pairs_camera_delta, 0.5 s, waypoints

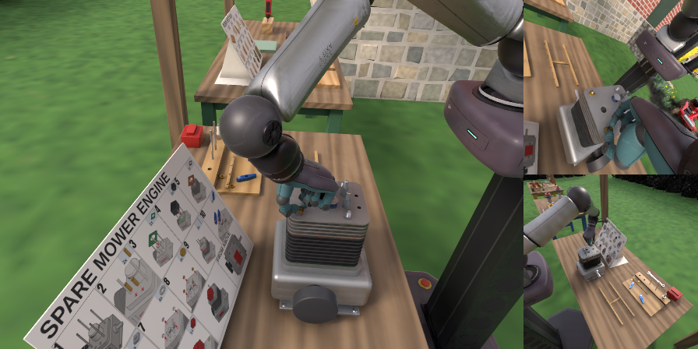R 68 65 609, -2 81 59, 83 -31 46, 2, tips 18 35 107, 19 59 108, 6 45 63, -10 43 56, -22 42 51. Base. Camera 628, 3 -81 -59

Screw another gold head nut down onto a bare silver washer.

position x=-1 y=+0 z=+2 rotation rx=+1.8 ry=-54.2 rz=-39.4 grip=+4 thumb thumb_x=-1 thumb_y=-3 thumb_z=+0 index index_x=-1 index_y=+3 index_z=+0 middle middle_x=+0 middle_y=+0 middle_z=+0 ring ring_x=-1 ring_y=+0 ring_z=+0 little little_x=+0 little_y=+0 little_z=+0 | base forward=+0 left=+0 turn_left=+0.0
